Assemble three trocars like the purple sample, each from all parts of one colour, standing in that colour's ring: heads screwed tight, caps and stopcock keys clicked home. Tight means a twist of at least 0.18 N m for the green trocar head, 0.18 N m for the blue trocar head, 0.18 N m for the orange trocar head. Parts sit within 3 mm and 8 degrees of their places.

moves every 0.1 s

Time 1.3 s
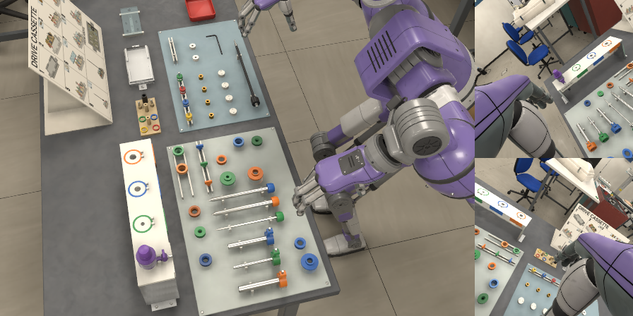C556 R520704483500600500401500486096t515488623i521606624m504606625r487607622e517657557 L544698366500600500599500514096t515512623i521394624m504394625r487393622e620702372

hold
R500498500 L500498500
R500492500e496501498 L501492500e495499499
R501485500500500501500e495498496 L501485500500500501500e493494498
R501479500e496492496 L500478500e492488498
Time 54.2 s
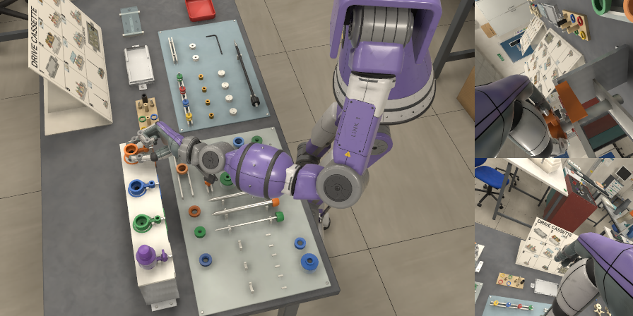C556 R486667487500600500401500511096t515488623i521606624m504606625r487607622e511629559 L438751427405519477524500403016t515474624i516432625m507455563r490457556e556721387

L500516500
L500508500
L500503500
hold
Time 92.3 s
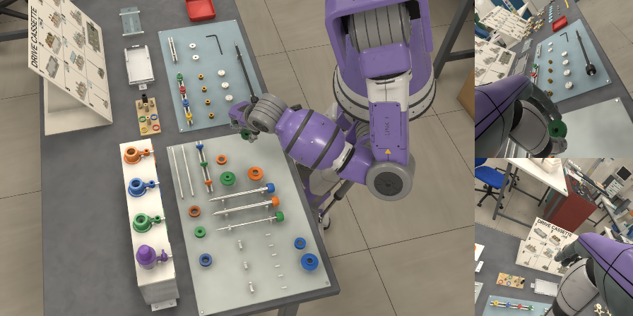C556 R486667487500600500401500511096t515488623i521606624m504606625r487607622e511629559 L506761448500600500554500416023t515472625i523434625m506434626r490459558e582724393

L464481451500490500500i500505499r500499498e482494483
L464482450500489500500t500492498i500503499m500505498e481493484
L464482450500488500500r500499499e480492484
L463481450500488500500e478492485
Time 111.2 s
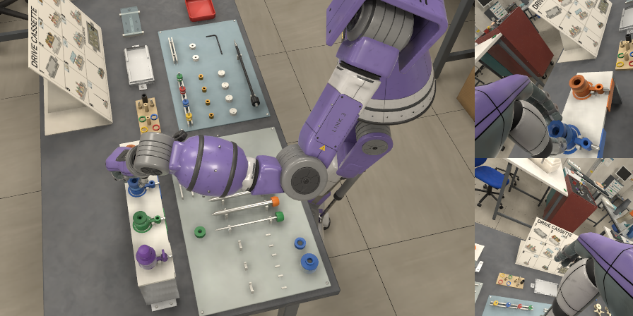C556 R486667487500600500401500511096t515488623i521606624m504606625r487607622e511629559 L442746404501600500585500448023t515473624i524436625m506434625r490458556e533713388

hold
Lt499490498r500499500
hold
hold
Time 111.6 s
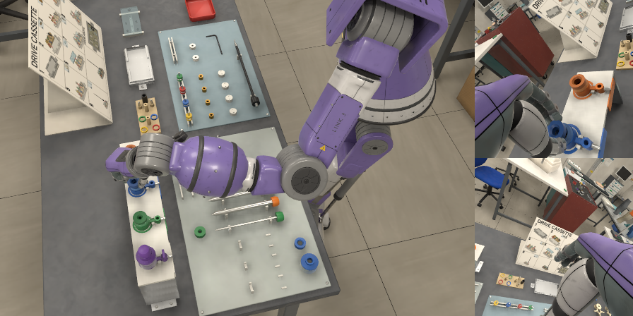C556 R486667487500600500401500511096t515488623i521606624m504606625r487607622e511629559 L442746404500600500585500448023t514473624i524436625m506434625r490457556e533713388

L501501501
L502502503
L502504502
L501506501
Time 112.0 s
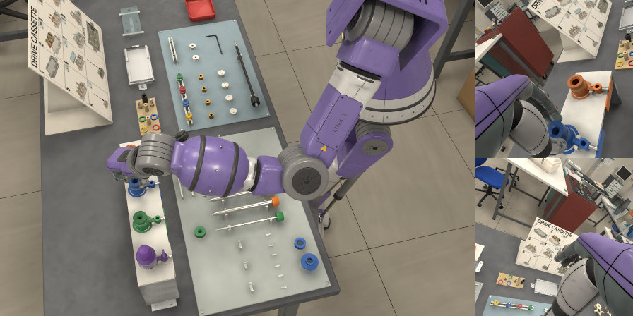C556 R486667487500600500401500511096t515488623i521606624m504606625r487607622e511629559 L443747404500600500585500448023t514473624i524437625m506434625r490457556e534714388

L500505500
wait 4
Lt500495499i500502500m500503499
Lt500499500i500500501m500501500
Lt500501500i500499500m500499500
Lt500502500i500498500m500498500
Lt500502500i500497500m500498500
Lt500503500i500497500m500497500
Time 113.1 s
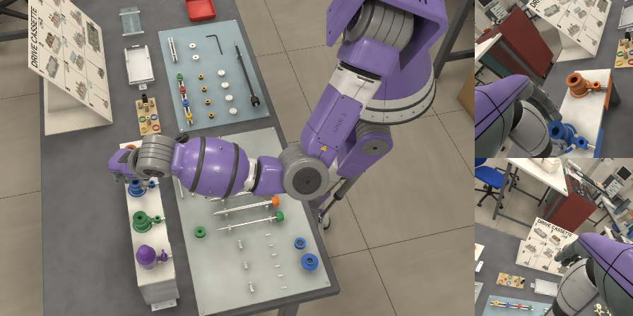C556 R486667487500600500401500511096t515488623i521606624m504606625r487607622e511630559 L443748404500600500585500448027t514475625i524434625m506432625r490457556e534714388

Lt501507500i500491500m500492500r500502504
Lt501509500i500489500m500490500r500501505
Li500491500r500501505
Li500495500r500501505
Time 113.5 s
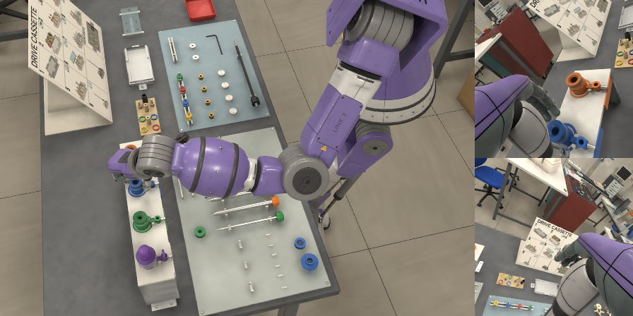C556 R486667487500600500401500511096t515488623i521606624m504606625r487607622e511629559 L443748404500600500585500448046t515484625i524423625m506423626r490458561e534714388

Lr500501505
hold
hold
hold
L502494502
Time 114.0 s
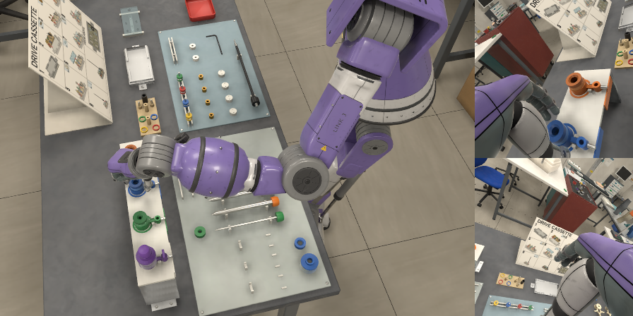C556 R486667487500600500401500511096t515488623i521606624m504606625r487607622e511629559 L443748404500600500585500448049t515485625i524422625m506422626r490459566e534714388

L507483505
L520479513
L537485523
L550495530
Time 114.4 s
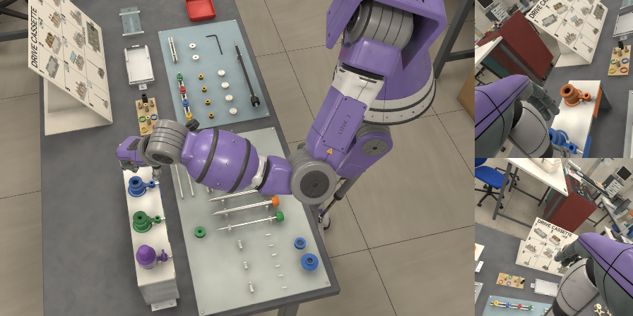C556 R486667487500600500401500511096t515488623i521606624m504606625r487607622e511629559 L451742410500600500585500448049t515485625i524421625m506422626r490459566e540715386

L554504530e544516501
L555515527
L555524522
L553530517
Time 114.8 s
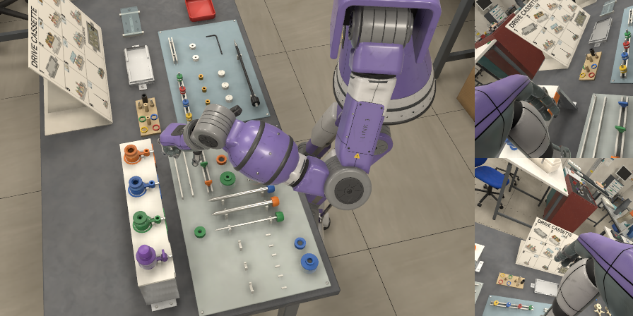C556 R486667487500600500401500511096t515488623i521606624m504606625r487607622e511629559 L472746421500600500585500448049t515485625i524421625m506422626r490459566e559721387

L553535514
L547540511
L538546509e547503516
L527547507e534503517
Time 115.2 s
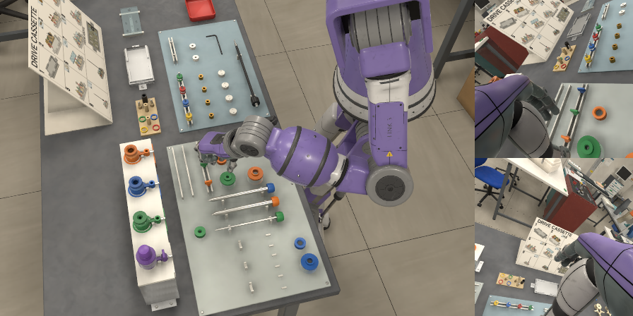C556 R486667487500600500401500511096t515488623i521606624m504606625r487607622e511629559 L492763426500600500585500448049t515485625i524421625m506422626r490459566e582723391

L513539503e517502512
L503525501e506501505
L501513500
L500504500
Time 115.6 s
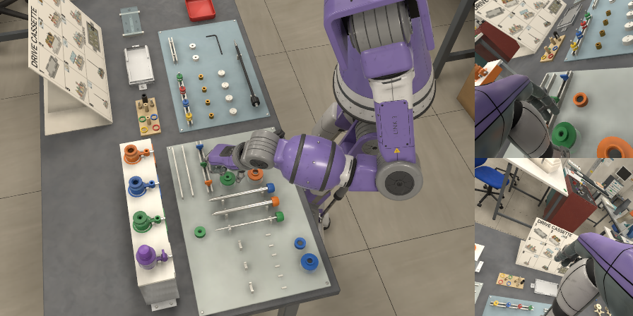C556 R486667487500600500401500511096t515488623i521606624m504606625r487607622e511629559 L495774427500600500585500448049t515485625i524421625m506422626r490459566e586723394

hold
hold
hold
L500506500
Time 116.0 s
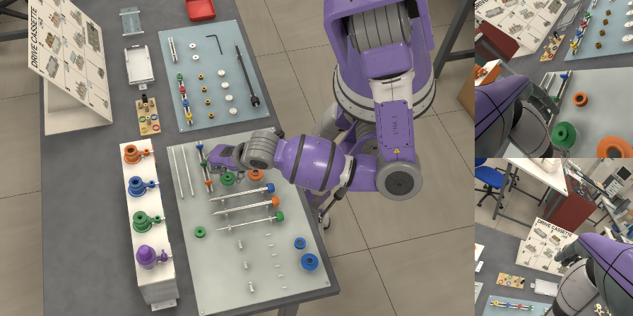C556 R486667487500600500401500511096t515488623i521606624m504606625r487607622e511629559 L495774427500600500585500448049t515485625i524421625m506422626r490459566e586723394

L500512500
L501515500
L501513499
L501509500
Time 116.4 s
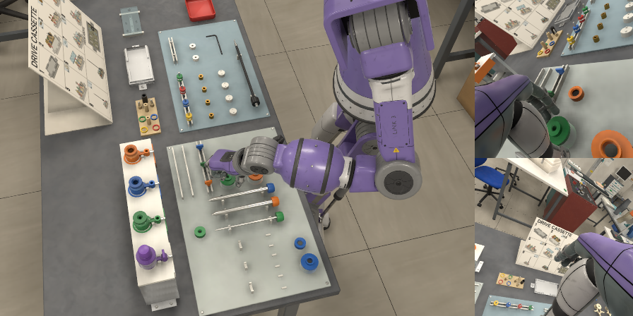C556 R486667487500600500401500511096t515488623i521606624m504606625r487607622e511629559 L495780426500600500585500448049t515485625i524421625m506422626r490459566e586724395

L500504500
hold
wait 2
Lt500494500i500505500m500505500
hold
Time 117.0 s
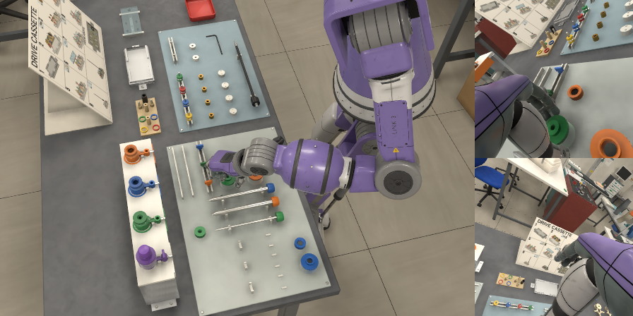C556 R486667487500600500401500511096t515488623i521606624m504606625r487607622e511629559 L495780427500600500585500448043t515482625i524424625m506424626r490459566e586724395

Li500505500m501505500
Lt500495500i500505500m501505500
Li500505500m500505500
Lt500501500i500502500m500501500
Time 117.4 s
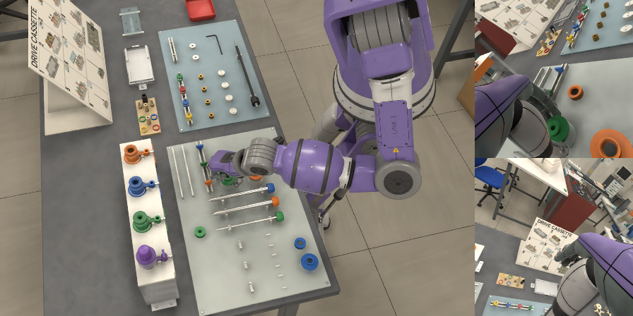C556 R486667487500600500401500511096t515488623i521606624m504606625r487607622e511629559 L495780427500600500585500448036t515480625i524429626m506429626r490459566e586724395

Lt501492498i499503499m500504498
Lt502483496i499506498m500507497r500500497
Lt502476494i499510498m499510497
Lt501478495i499510498r500500497
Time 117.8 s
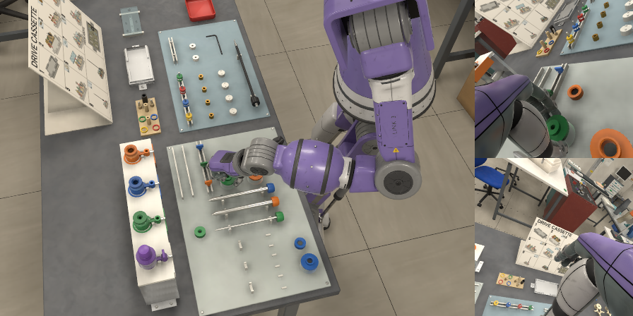C556 R486667487500600500401500511096t515488623i521606624m504606625r487607622e511629559 L495780427500600500585500448033t515477624i524429625m506429625r490459563e586724395

L500495500i499511498m500511497r500500497
L500486500
L498473498500496500500r500500497
L495460494500490500500
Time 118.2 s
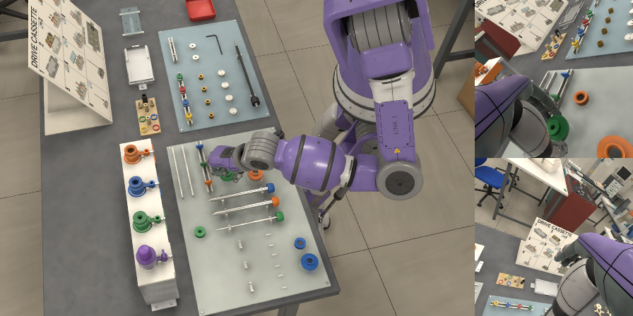C556 R486667487500600500401500511096t515488623i521606624m504606625r487607622e511629559 L495773426500600500587500451033t515477624i524430625m507429625r490459559e586723394

L489454489500479500500t502479494r500499497
L484456483500468500500e494516529
L480464478500460500500e486521540
L479471476499457500500r500499498e477520540
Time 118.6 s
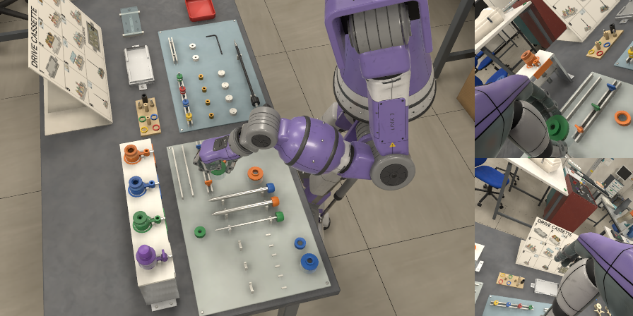C556 R486667487500600500401500511096t515488623i521606624m504606625r487607622e511630559 L488756418500600500600500495033t515477624i525429625m507429625r490458557e584728404

L477474475499456500500e468514527
L479478477500457499500e462509514
L479479477500457500500e456506509
L478480477499456500500e450503509
